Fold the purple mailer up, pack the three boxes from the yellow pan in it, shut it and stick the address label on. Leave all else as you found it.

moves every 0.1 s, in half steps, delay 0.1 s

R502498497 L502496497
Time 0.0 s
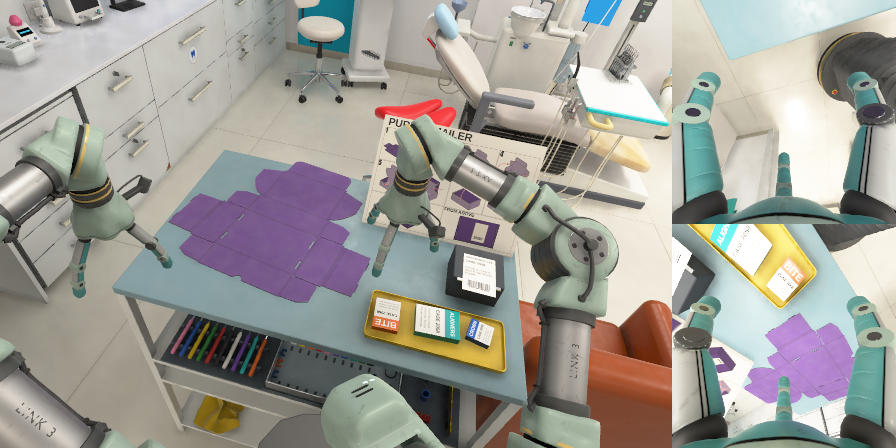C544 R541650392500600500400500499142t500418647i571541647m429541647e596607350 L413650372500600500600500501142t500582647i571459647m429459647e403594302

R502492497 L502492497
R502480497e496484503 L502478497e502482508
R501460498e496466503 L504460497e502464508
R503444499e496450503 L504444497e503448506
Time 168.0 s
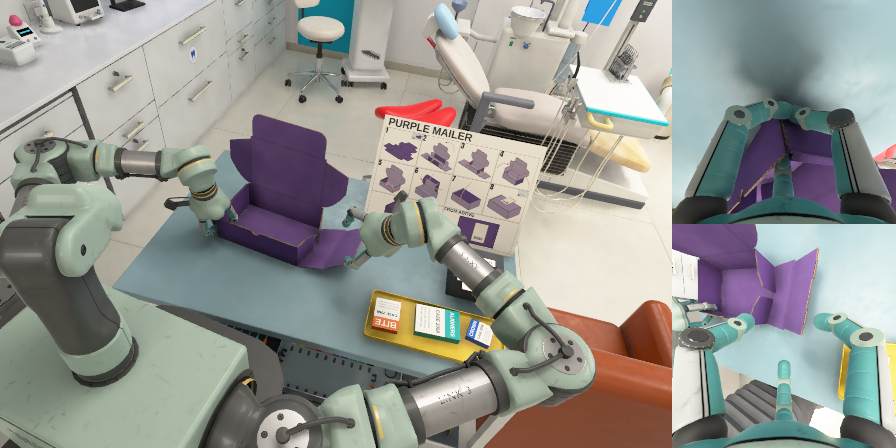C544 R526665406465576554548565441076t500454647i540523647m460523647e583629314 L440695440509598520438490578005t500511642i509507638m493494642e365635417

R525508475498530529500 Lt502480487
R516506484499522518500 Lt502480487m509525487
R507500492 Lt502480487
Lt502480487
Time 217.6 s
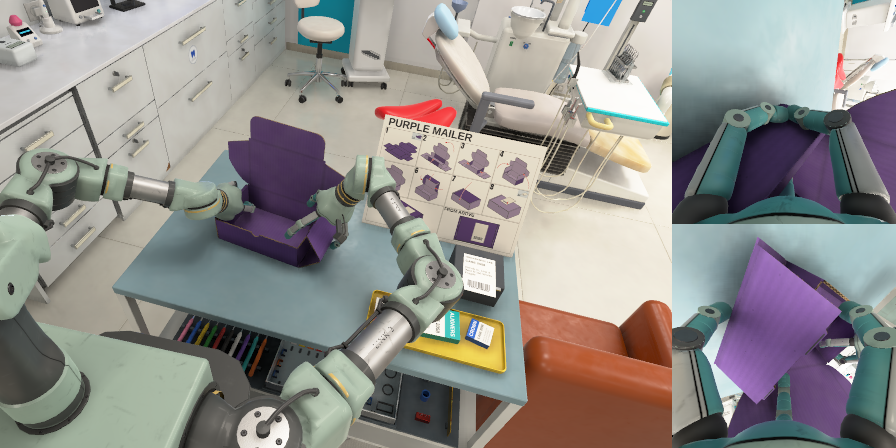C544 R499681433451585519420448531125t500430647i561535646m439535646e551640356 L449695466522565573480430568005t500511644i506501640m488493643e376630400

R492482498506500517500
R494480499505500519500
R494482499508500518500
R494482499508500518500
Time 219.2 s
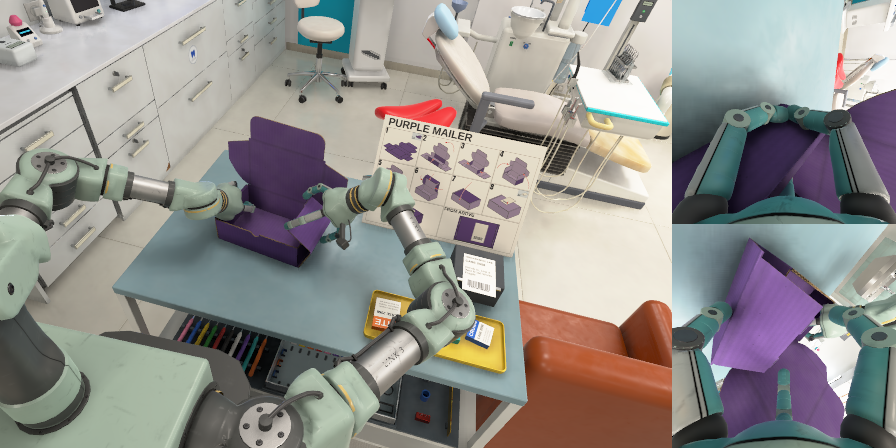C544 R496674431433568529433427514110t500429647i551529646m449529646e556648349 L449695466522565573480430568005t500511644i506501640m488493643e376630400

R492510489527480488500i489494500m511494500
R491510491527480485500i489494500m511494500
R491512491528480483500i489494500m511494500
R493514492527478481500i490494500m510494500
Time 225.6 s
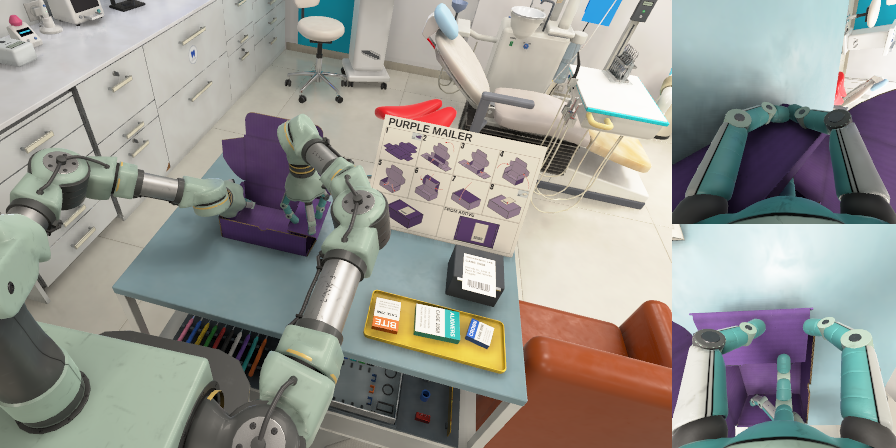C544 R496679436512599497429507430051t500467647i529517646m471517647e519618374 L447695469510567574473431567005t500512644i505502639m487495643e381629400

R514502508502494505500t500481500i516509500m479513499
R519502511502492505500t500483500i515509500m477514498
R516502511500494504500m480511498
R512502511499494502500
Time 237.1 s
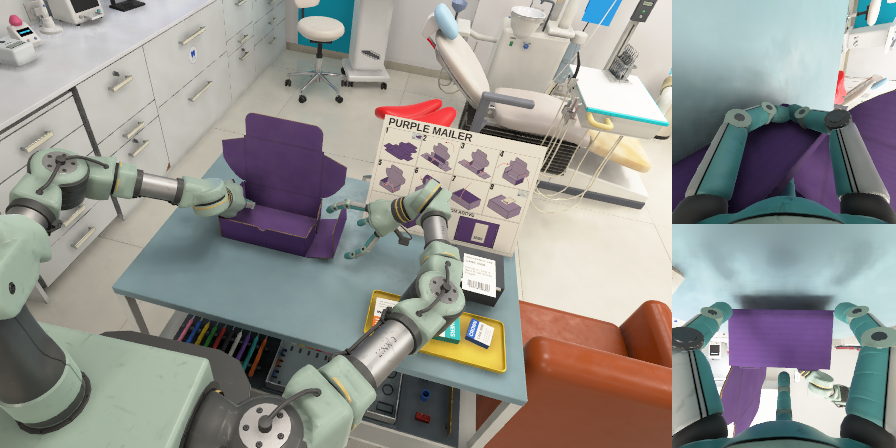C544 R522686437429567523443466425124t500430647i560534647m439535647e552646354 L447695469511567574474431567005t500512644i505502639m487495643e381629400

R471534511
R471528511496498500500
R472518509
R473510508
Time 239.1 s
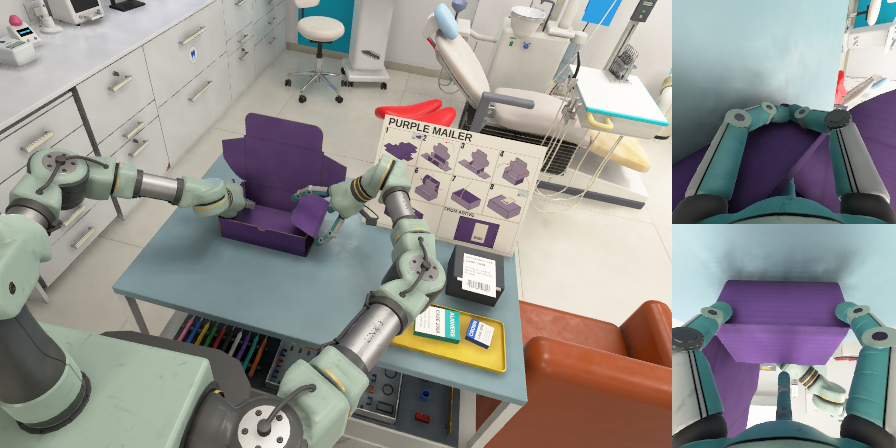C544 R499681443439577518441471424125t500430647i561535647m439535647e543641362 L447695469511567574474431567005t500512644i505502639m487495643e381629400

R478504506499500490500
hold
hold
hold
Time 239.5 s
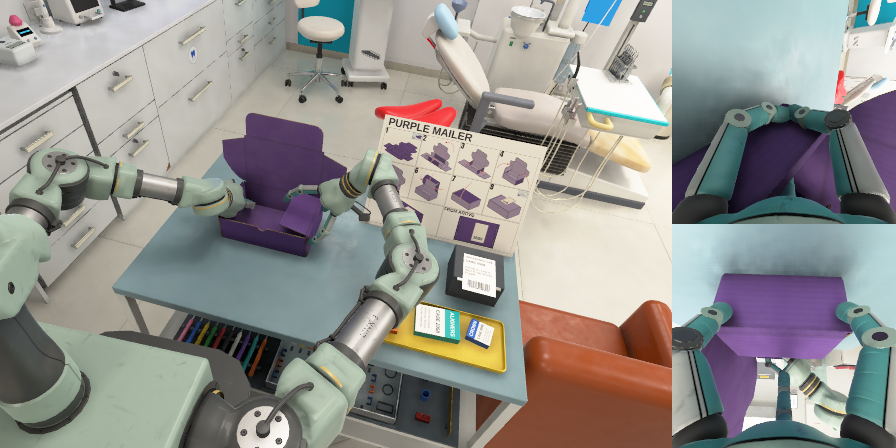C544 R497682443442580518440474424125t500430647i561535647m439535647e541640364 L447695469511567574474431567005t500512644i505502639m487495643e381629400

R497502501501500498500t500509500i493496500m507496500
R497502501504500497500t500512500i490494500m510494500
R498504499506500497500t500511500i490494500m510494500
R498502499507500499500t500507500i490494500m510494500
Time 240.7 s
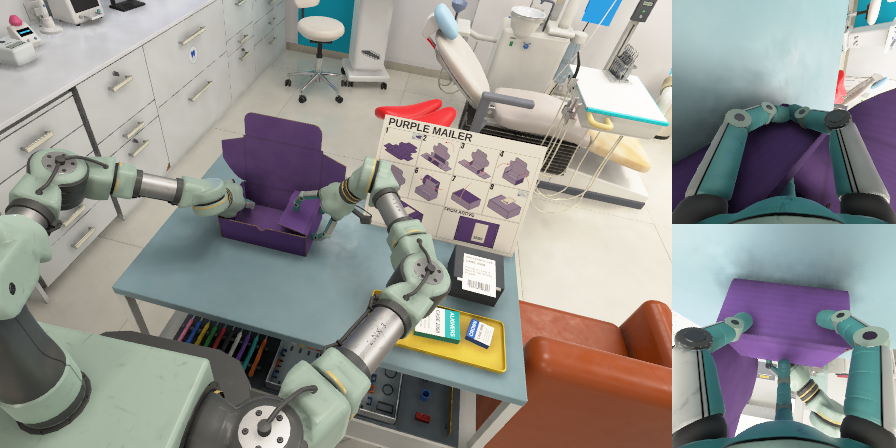C544 R499683443446580527439485422077t500453647i543523647m463521647e546642360 L447695469511567574474431567005t500512644i505502639m487495643e380629400

R496504503507502495500t500505500i495499500
R496504503507502495500i495499500
R497504505506500494500i495499500
R498502503506500494500
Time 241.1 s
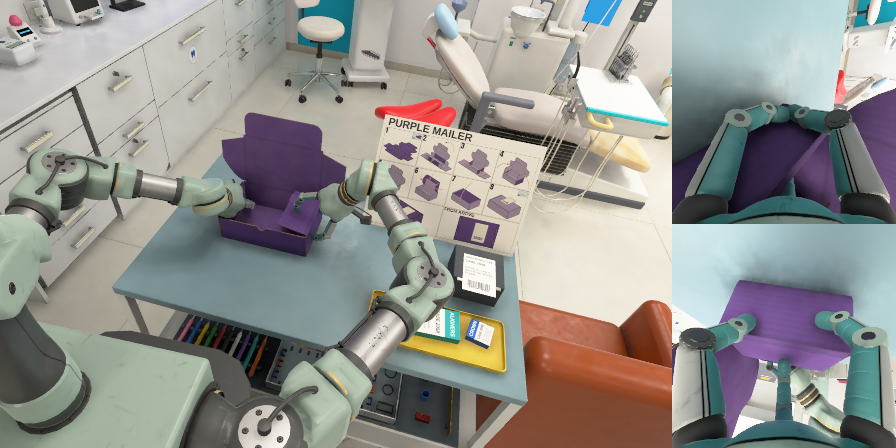C544 R499684444449580531437490423073t500456647i542523647m463521647e548643358 L447695469511567574474431567005t500512644i505502639m487495643e380629400

R497502505506500494500i495498500
R498502503508502493500t500502500i497499500m503498500
R497504505506502490500t500506499i492496499m508495499
R497504505505504487500t500510498i487494498m513493497
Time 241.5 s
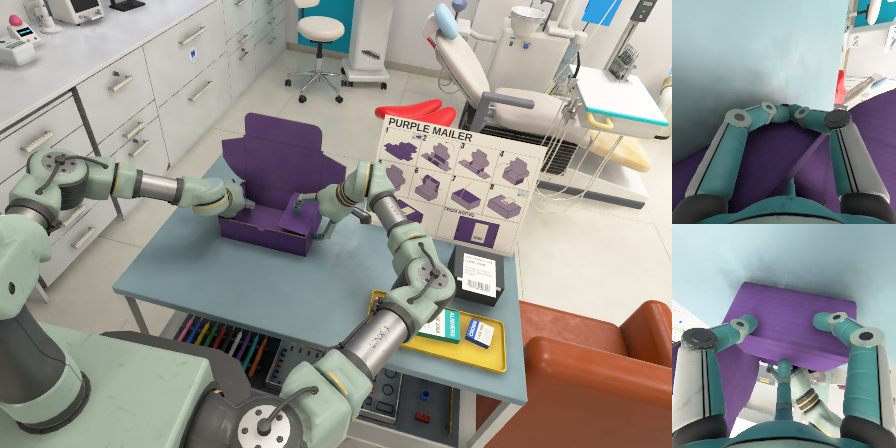C544 R499684444453581534437496423068t500459647i539521647m466520647e548643358 L447695469511567574474431567005t500512644i505502639m487495643e380629400

R495504509501506478500i490495498m510494497
R492506510500508470500t500504499i495499499m504498499
R490506510499510465500t500499500i499501500m499501501
R490506510499510465500t500497501i501502501m496502502
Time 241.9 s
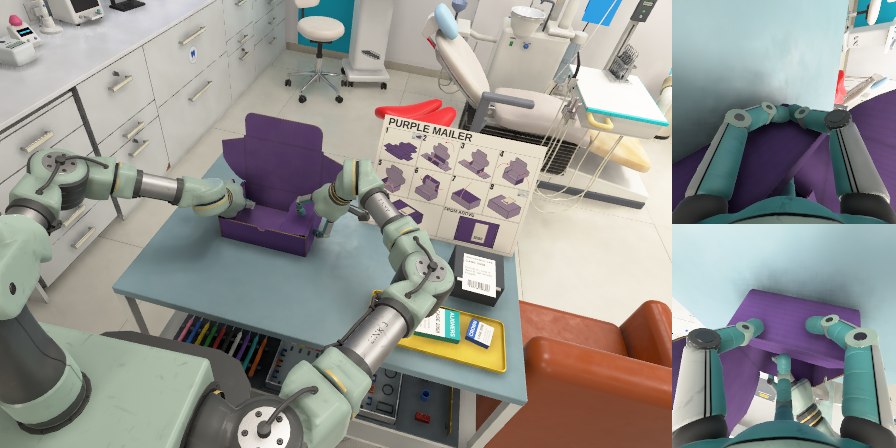C544 R500686446468588536433507426053t500465645i533517645m473516645e546638360 L447695469511567574474431567005t500512644i505502639m487495643e380629400

R492502510500508475500t500496501i502503501m496502501
Ri503503501m497502501
Rm497502500
Rt500498500i502502500
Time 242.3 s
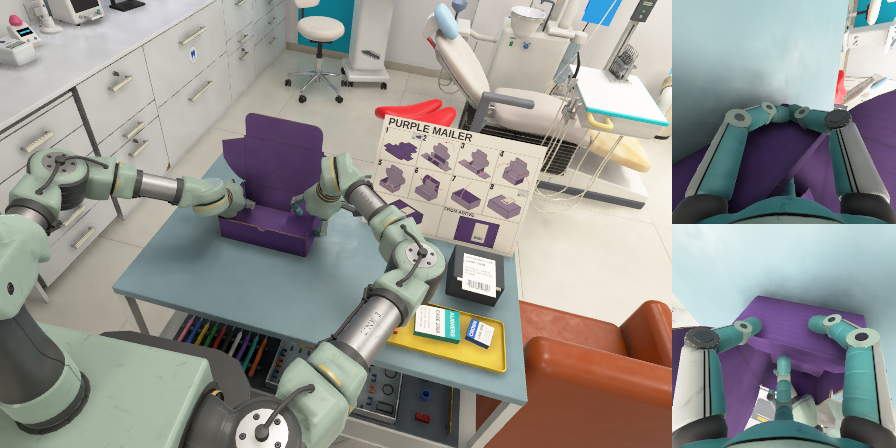C544 R499686447479590538432514428061t500462646i536520647m469518646e543636362 L447695469511567574474431567005t500512644i505502639m487495643e381629400

Rm498501500
Rt500498501i502501500
hold
Ri501501500
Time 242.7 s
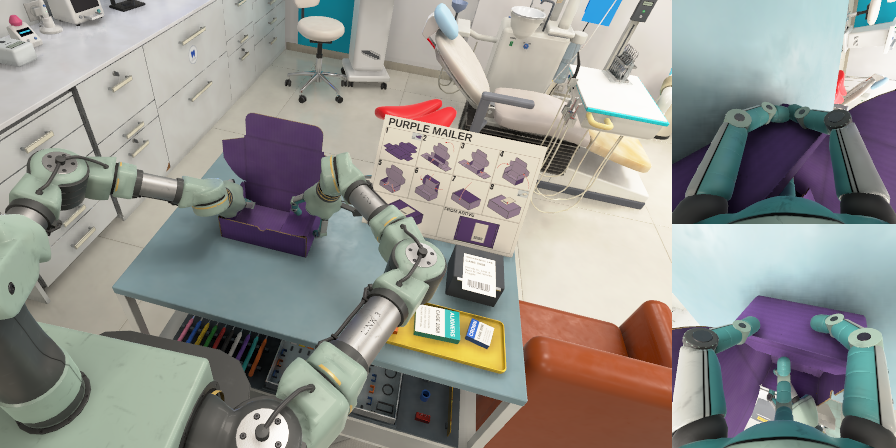C544 R499686447479590538432514428065t500460646i537521646m467519646e543636362 L447695469511567574474431567005t500512644i505502639m487495643e381629400

R497500501
R497500501499500497500t500501500i498499500m502499500
R497502505501502489500t500505499i493496499m506497499
R500504509505506480500
R499506511506508473500
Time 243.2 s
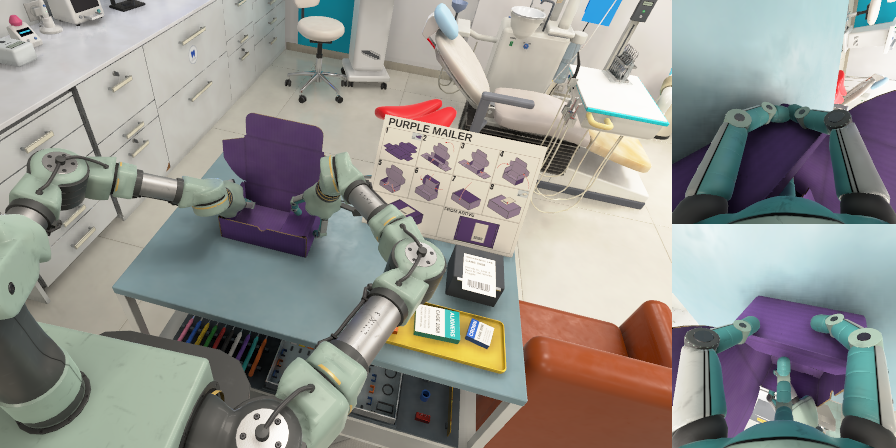C544 R499686447483591538432517429059t500462646i534520646m469518646e542635363 L447695469511567574474431567005t500512644i505502639m487495643e381629400

R499506511508508473500
R500508512509508475500i499500500
R501510514511508476500
R503512515512508479500
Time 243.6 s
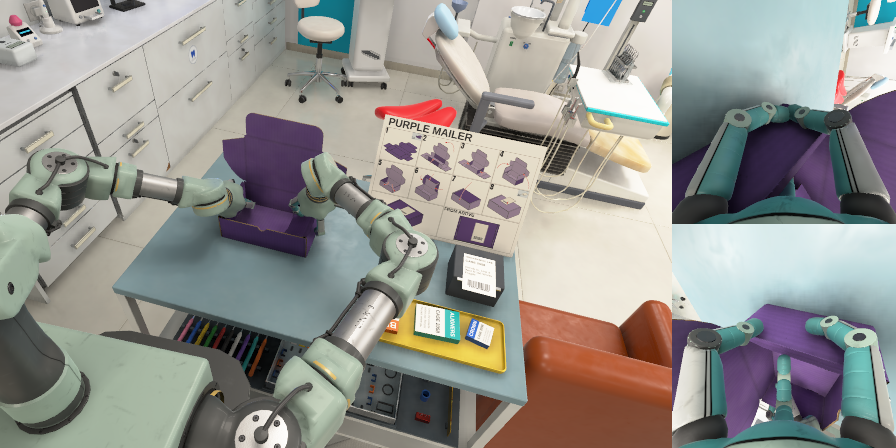C544 R500687449499590544432532434054t500465646i531518646m471517645e539632365 L447695469511567574474431567005t500512644i505502639m487495643e381629400

R505512516514508483500
R506514515515506485500
R505514512515506485500
R505516512516504488500
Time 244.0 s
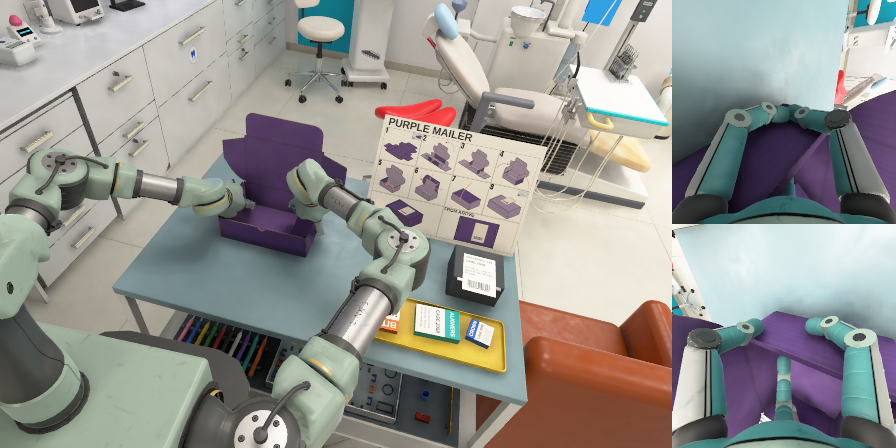C544 R501689452511585551433544440054t500465646i531518646m471517645e537633366 L447695469511567574474431567005t500512644i505502639m487495643e381629400

R502512508513502493500
hold
hold
hold
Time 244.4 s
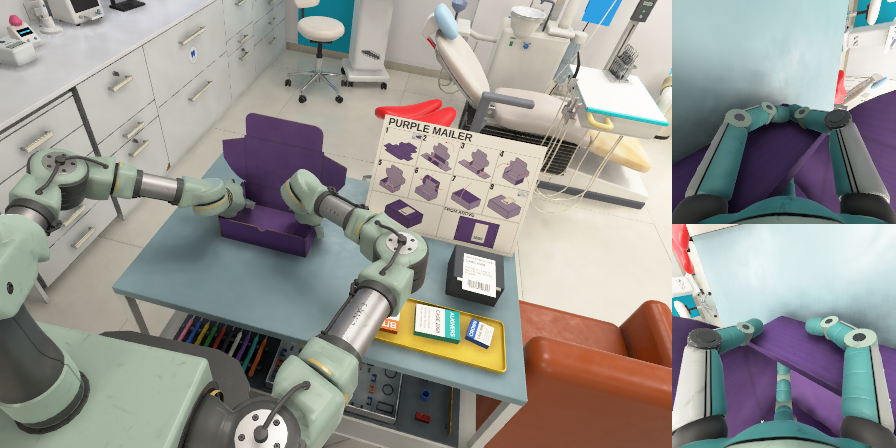C544 R502691453514581557434551444054t500465646i531518646m471517645e538635366 L447695469511567574474431567005t500512644i505502639m487495643e381629400

R499500502 L499500502500500500500
hold
hold
Rt500505499i496497499m506497499
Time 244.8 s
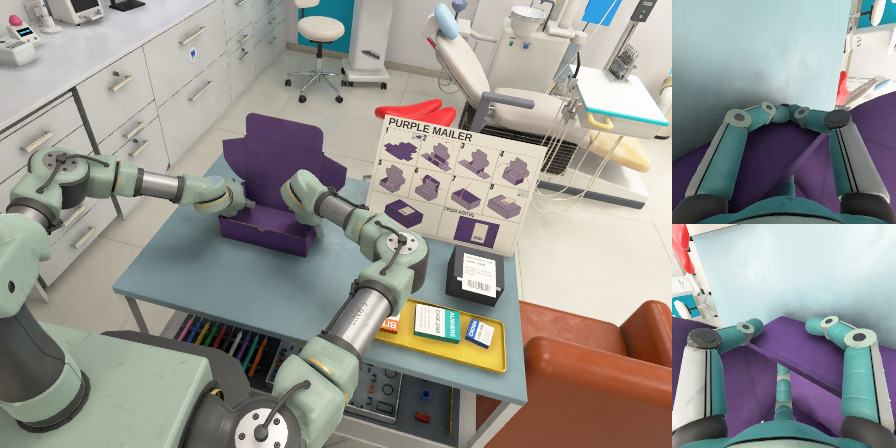C544 R502691454514581557434551444054t500465646i531518646m471516645e538635366 L448695469511568572473432568004t500511644i505502640m487494643e381628400

hold
hold
Ri498499500 L490514492503496502500
Rt500504500i497499500m507497499 L488522489505492503500
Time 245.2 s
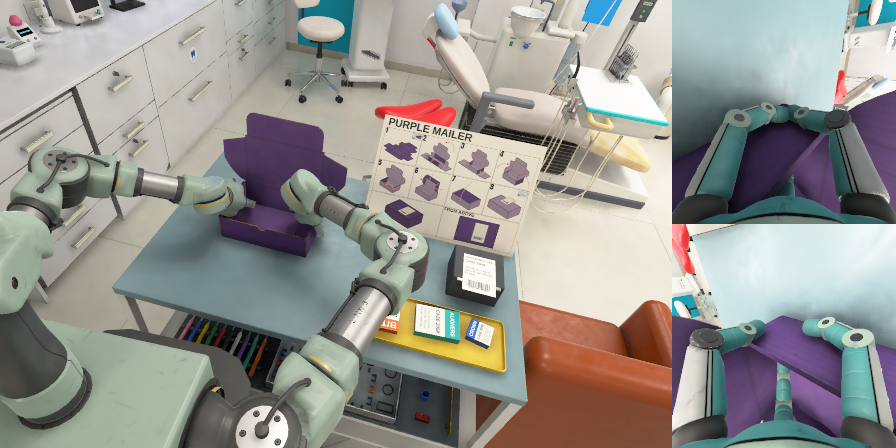C544 R502691454515581557434551444048t500468645i528516645m472516645e538634366 L448695469511567573473431567004t500511644i505502640m487494643e381629400

L486524488
R499498497t500503500m508496499
Rt500503500i497499500
Ri497498500m508496498
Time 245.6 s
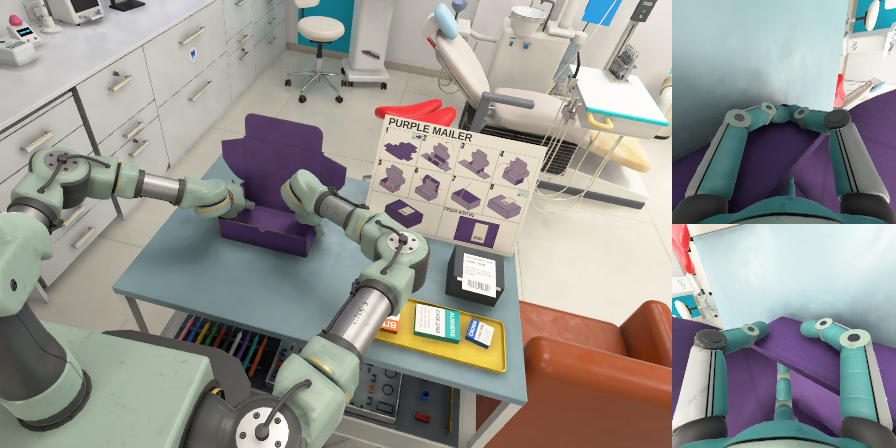C544 R502691453515581557434551444044t500472645i526515645m473515646e538634366 L447695468509567574472430566005t500511644i505502639m487495643e381628400

Rt500503500m508495498
Rt500505499i495498499m510495497
Rt500506499i494498499m511494497
R500500500503500499500t500507498i493497498m512493496
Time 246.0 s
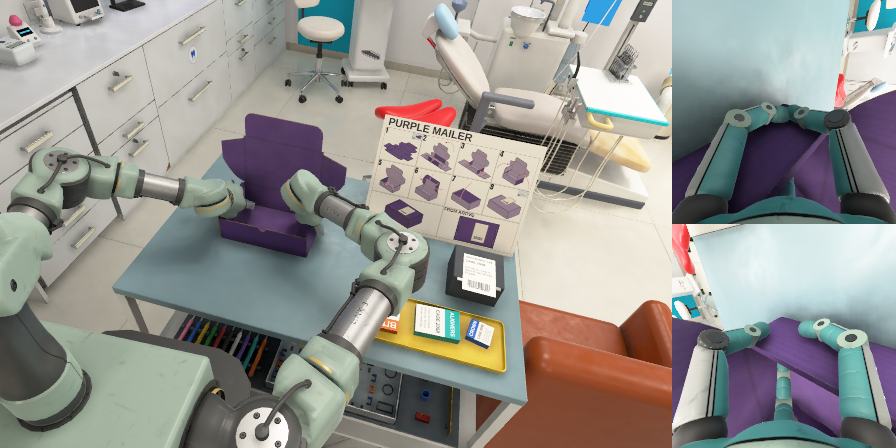C544 R502691453515581557434551444038t500474645i524513645m476514646e538634366 L447695468509567574472431566005t500511644i505502639m487495643e381628400

R499500502504500500500t500507498i492496498m512493496
R500506504508500498500i494497498m510494497
R499508506511500497500t500502500i498500500m505496499
R498508503511500497500t500500501i501502501m501497500
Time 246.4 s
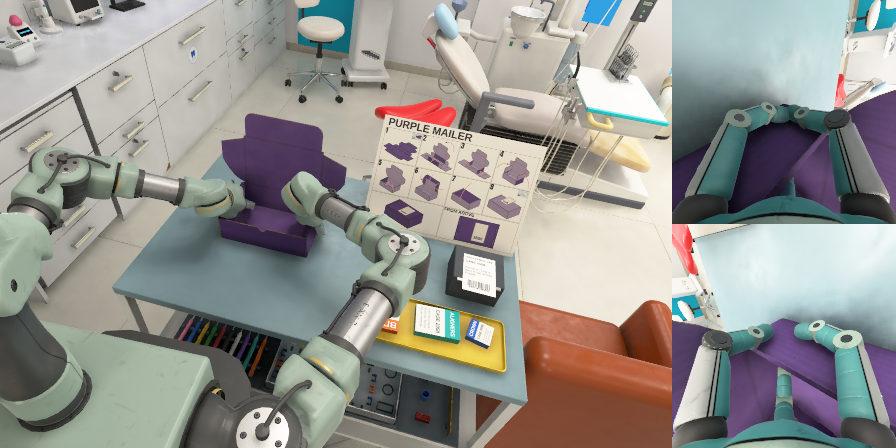C544 R502692454515579559435553446028t500478645i520510644m481512645e538636366 L447695468509567574472430566005t500511644i505502639m487495643e381629400

Ri502504502m500497500
hold
Rt500499500m499499500
Ri501502500
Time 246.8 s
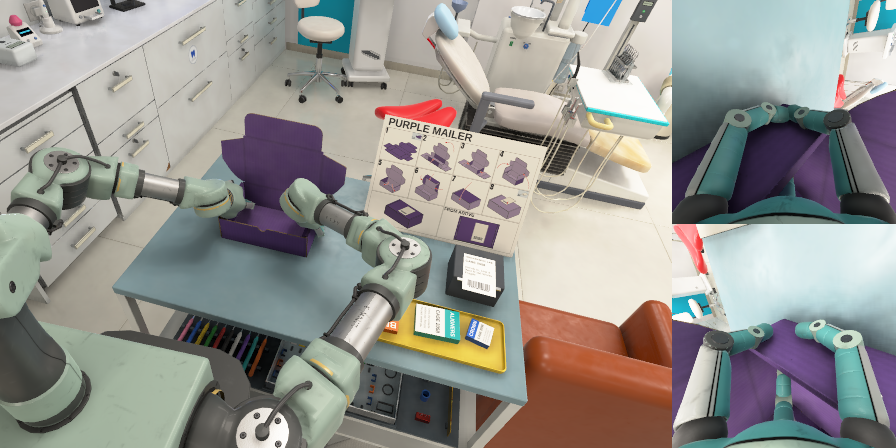C544 R502692454516576563435556448031t500477646i522512646m480511646e539637365 L447695468509567574472430566005t500511644i505502639m487495643e381629400

R499502502t500501499i499500499m501499500
R500508504499498497500t500509496i489495495m512494495
R500512504501496494500t500516493i480489490m521489489
R501512503502496492500t500515493m521489489
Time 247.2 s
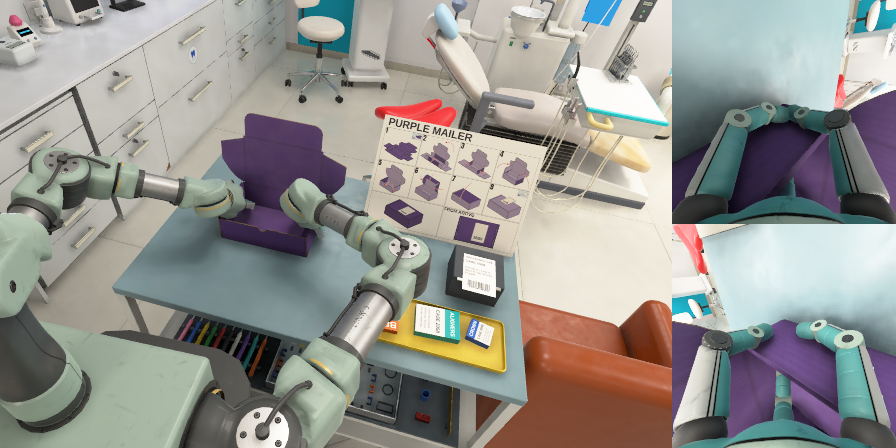C544 R502692455516576563436556448028t500479644i519510644m480510645e539637366 L447695468508567574472430566005t500511644i505502639m487495643e381629400

R502512501t500515493i484494492m523488488
R502514501499498493500t500515493i485495492m524488487
R503514502499500493500t500516493i485495492m525487487
R504514500499500490500t500517492i484495491m526487485
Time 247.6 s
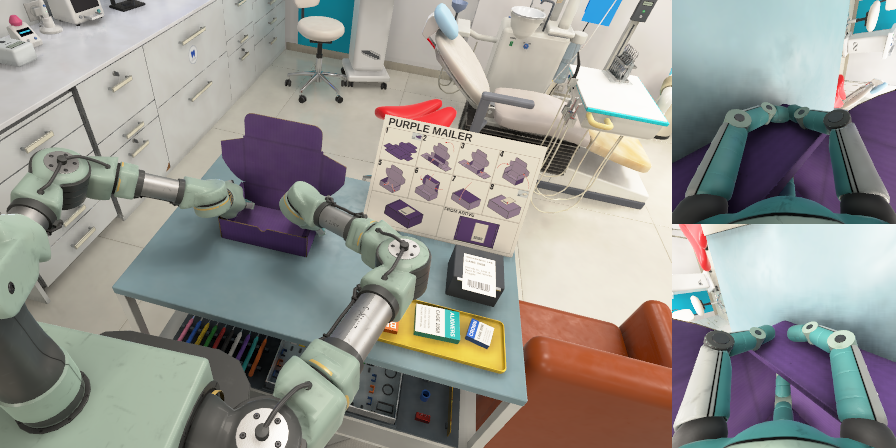C544 R502693455517574565438559448023t500480644i514504642m479510645e539637365 L447695468508567574472430566005t500511644i505502639m487495643e381629400

Ri484495491m527486485
R506516501496502491500t500518491i484495490m529486484
R506516501496502491500t500519490i483495490m530485483
hold
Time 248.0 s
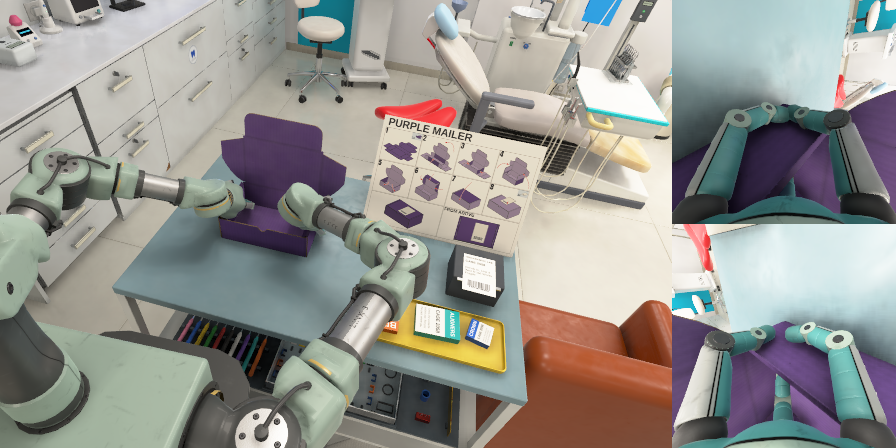C544 R503693455519574565440561448022t500480644i513503641m479510645e538637366 L447695468508567574472430566005t500511644i505502639m487495643e382629400

R509516500t500520489i482494489m532485481
hold
hold
hold
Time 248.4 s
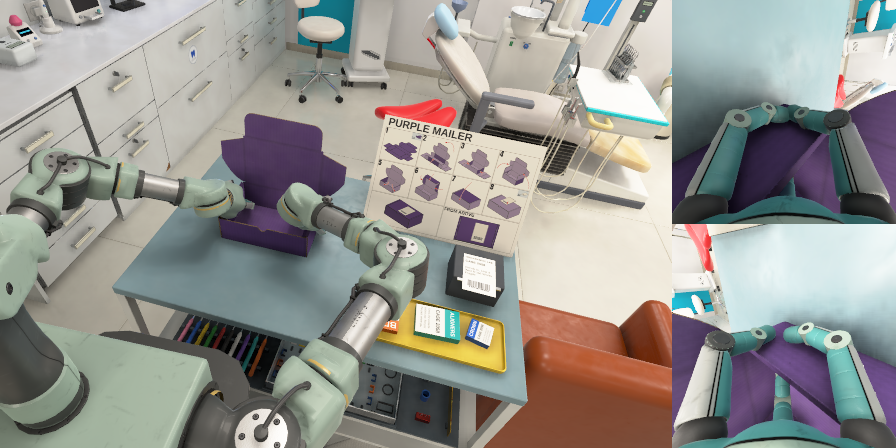C544 R503693455519574565441561448021t500480644i511501640m478510645e538637366 L447695468508567574472430566005t500511644i505502639m487495643e382629400

Rt500522488i482495488m534484479
Ri481495487m534483478
hold
hold
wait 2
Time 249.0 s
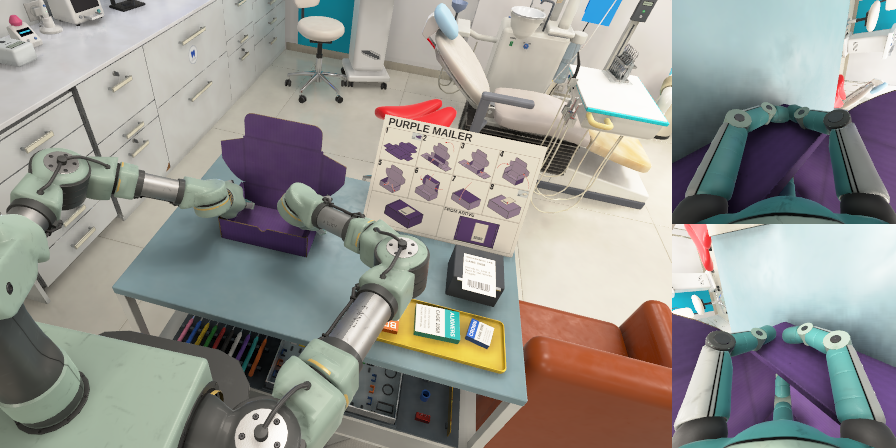C544 R503693455519574565441561448020t500481644i511501640m479510645e539637366 L447695468508567574472430566005t500511644i505502639m487495643e382629400

R506516501497502501500
R506516501499502506500
R507516499500502509500
R506514501
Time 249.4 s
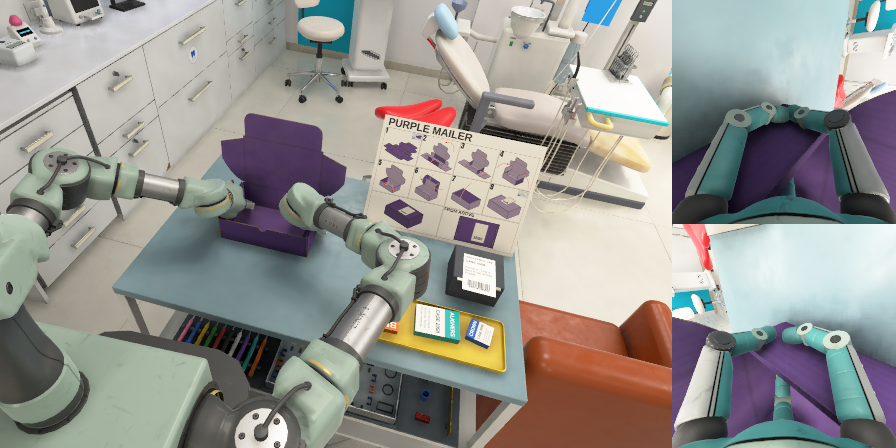C544 R503693455516574565438559448018t500482644i510500639m479510645e540638364 L447695468508567574472430566005t500511644i505502639m487495643e382629400

R504514500497502494500
R504514500494504485500
R504514500494504483500
R504514500494502485500
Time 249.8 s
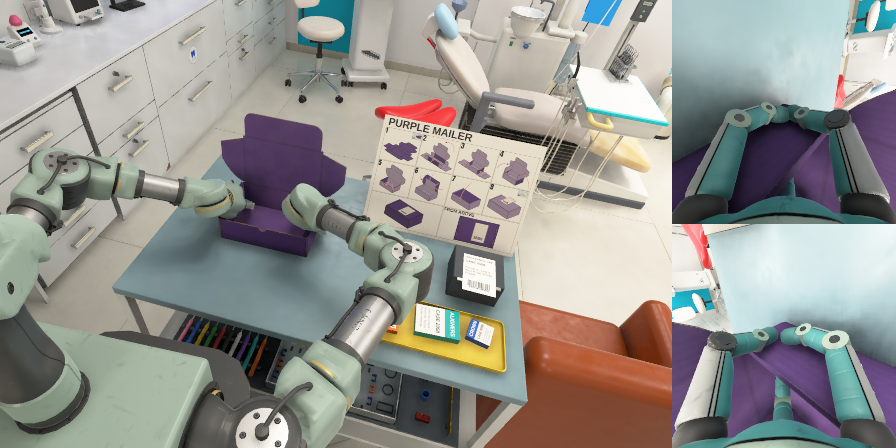C544 R503693455517574565439560448017t500483643i509499639m478510644e539638365 L447695468508567574472430566005t500511644i505502639m487495643e382629400

hold
hold
hold
R503510502498504499500
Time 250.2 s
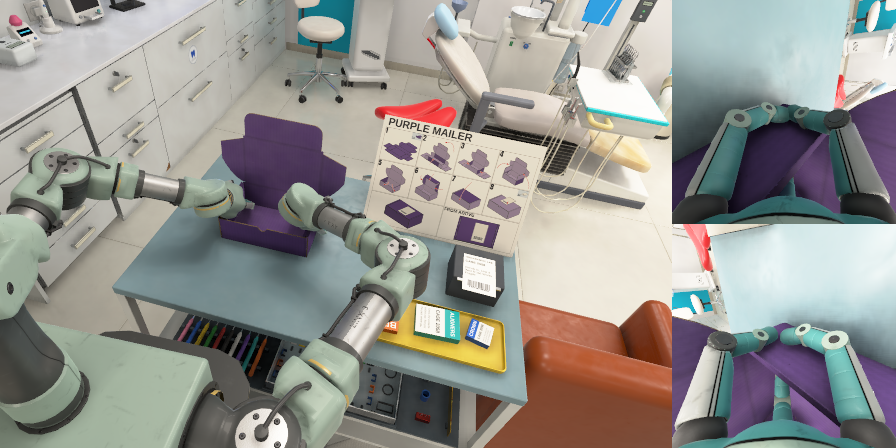C544 R503693454519574565441561447018t500483643i509499639m478509644e539637365 L447695468508567574472430566005t500511644i505502639m487495643e382629400

R503506502499504506500
R503504502500502512500
R503502502503502515500
R503500499503502515500
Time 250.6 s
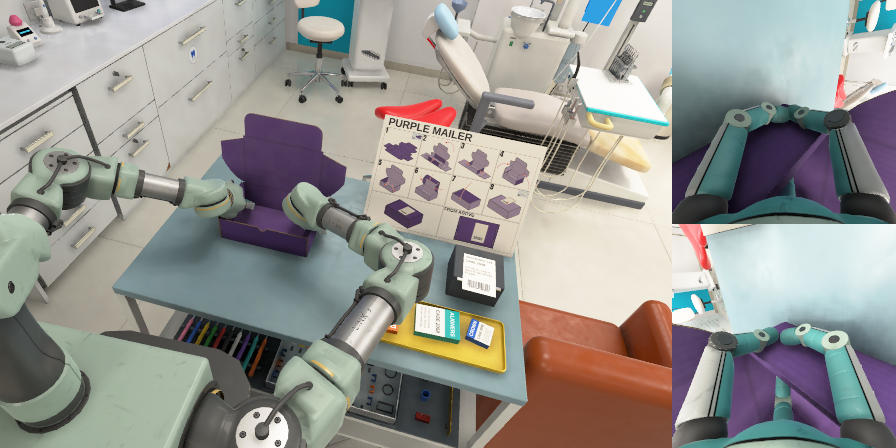C544 R503693455513574565436557448016t500485643i509499638m479511645e541639364 L447695468508567574472430566005t500511644i505502639m487495643e381629400

R501500498503502515500i484497490
R501500498501500510500
R498500499502500505500
Ri485500492m532479478
